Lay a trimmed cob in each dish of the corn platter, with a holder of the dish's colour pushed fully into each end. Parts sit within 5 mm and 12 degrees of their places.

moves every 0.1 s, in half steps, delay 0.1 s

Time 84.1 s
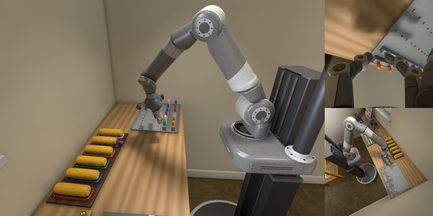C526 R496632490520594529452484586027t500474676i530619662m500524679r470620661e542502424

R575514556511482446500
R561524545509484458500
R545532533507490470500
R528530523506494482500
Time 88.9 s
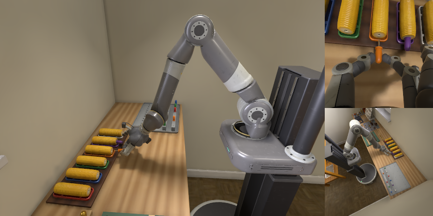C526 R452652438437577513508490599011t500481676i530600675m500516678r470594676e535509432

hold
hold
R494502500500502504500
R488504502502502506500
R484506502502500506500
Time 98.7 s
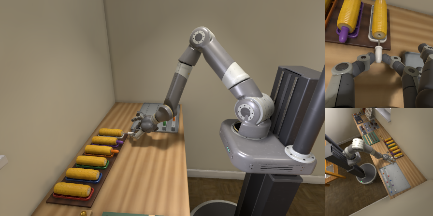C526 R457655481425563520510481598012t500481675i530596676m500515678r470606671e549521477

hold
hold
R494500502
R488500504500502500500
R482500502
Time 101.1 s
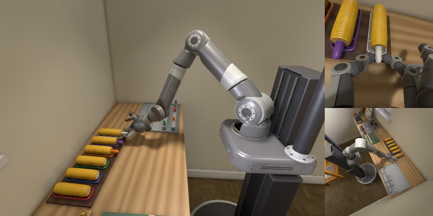C526 R447655482425563521511481598018t500478675i530596676m500518678r470606671e543524475

Rt500497500i500519489r500510493
Ri500517489
R504494500i500513491r500505496
R508486498i500511491r500505496
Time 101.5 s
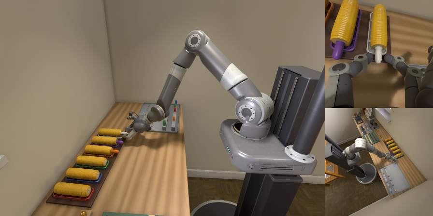C526 R447655482425563521511481598026t500474676i530614665m500523678r470615666e543524475

R514472496r500505496
R520458498500500498500i500505496r500505496
R530452517502498492500r500505496
R541452537506494486500r500505495
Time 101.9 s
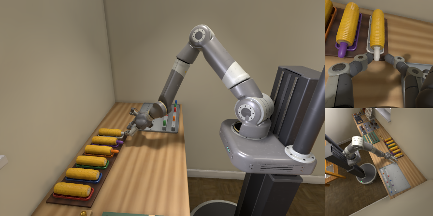C526 R451648482426564521510481598026t500474676i530625657m500524678r470620662e548518473

R549458555509490474500
R553466567511486464500r500505496
R551472571515482456500r500505496
R551478573517480448500
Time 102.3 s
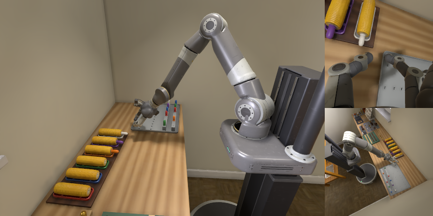C526 R462640495439577520497472596026t500474676i530625657m500524678r470621660e557507466

R549478573517482446500
R548480575519482446500
R550482575519480446500
R550486575519480444500
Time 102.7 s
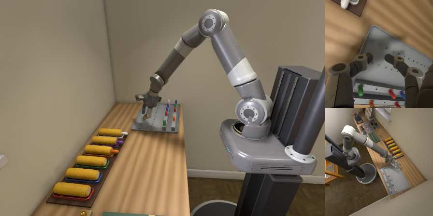C526 R474636511469592525470466589026t500474676i530625657m500524678r470625657e554503455

R550490577519482444500
R548492577521482446500
R550496575521480446500e448538501
R550498575519480444500
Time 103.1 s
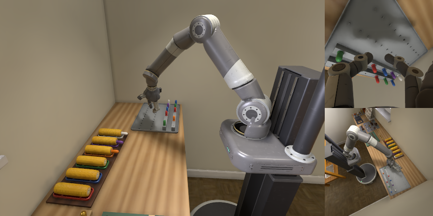C526 R486634528502593535445471578026t500474676i530625657m500524678r470625657e545507452

R548502575519480444500
R549508573521480446500
R547512569519482452500
R541518563517484458500
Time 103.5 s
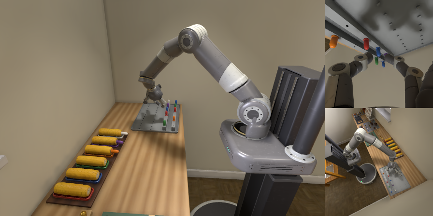C526 R498634544530581550426488566026t500474676i530625657m500524678r470625657e534517454

R533526551513488466500
R521532532508490476500
R514526518506494488500
R508516510
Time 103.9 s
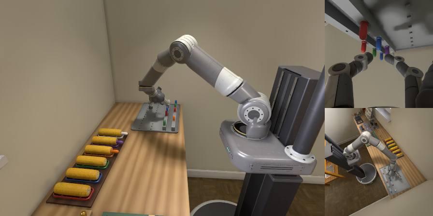C526 R505639554542569558419500559026t500474676i530625657m500524678r470625657e525528455

R504508504
hold
hold
hold
R502506504
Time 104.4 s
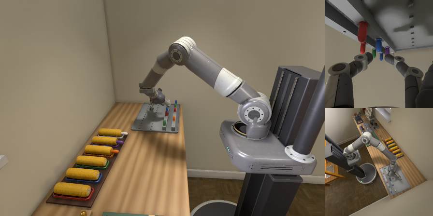C526 R505641555542568559419500558026t500474676i530625657m500524678r470625657e524530455

R504514508
R508522510
R510526514
R512528516
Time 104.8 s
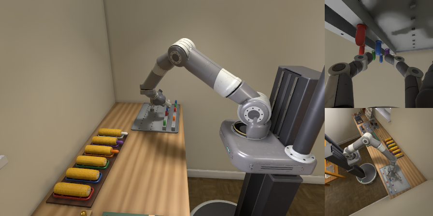C526 R506644557542568559419500558026t500474676i530625657m500524678r470625657e523532456

R512526514t500503500m500496500
R508518510t500504500m500495500
R504510506t500504500m500495500
Rt500504500m500495500
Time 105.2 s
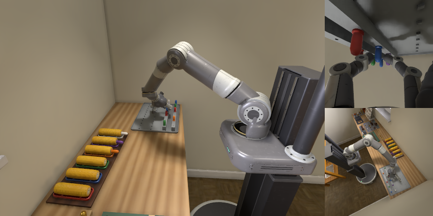C526 R508649560543568559419500558020t500477675i530625657m500520678r470625657e522536459

Rt500504500m500495500
Rt500504500m500495500
Rt500501500m500497499
R500498500t500504498i500498502m500492496r500498502
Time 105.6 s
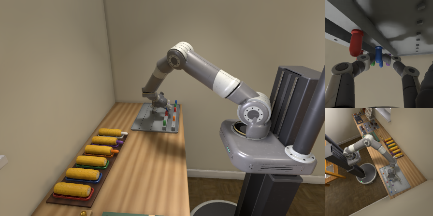C526 R509649560542568559419500558014t500480676i530625657m500517679r470625657e522536459

R500490500t500507497i500494505m500487494r500494505
R500476500t500509496i500491507m500486494r500492507
R500454500t500509497i500492506r500492506
R500438494i500492506r500492506
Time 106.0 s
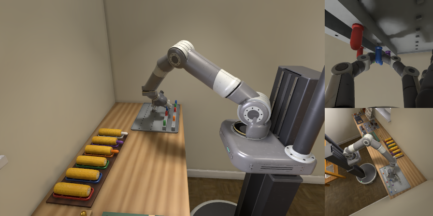C526 R508646560542568559419500558012t500481675i530617663m500515678r470619662e523534459

R493436470500502502500i500492505r500492506e524452478
R483444444498504506500i500492505r500492505e523448468
R472458415496506510500i500492505r500492505e519450456
R466470397496508514500i500492505e519454452
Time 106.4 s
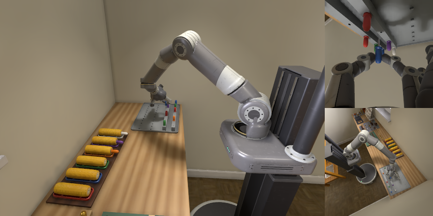C526 R506632551541570558420497560012t500481675i530608669m500515678r470608670e528524454

R464480389494510518500i500492505r500493504
R462484387492512522500i500493504
R462490385490516524500
R462494385489516528500r500497501
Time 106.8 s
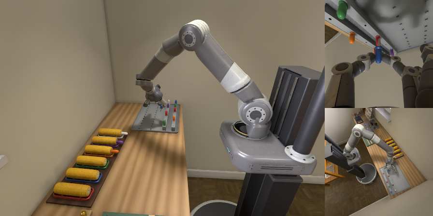C526 R498628527533579552425488566012t500481675i530599675m500515678r470601674e533513443

R462496385489516530500
R462498385487516530500i500499500r500497501
R460500385487516528500r500496501
R460504385487516528500
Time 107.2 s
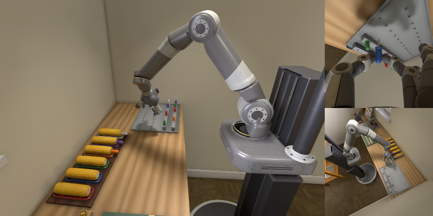C526 R489628501520588542437479575012t500481675i530597676m500515678r470597675e541505435

R460504385487516530500i500498501r500498501
R462506385489516530500
R464508387489516530500
R462508387487514530500
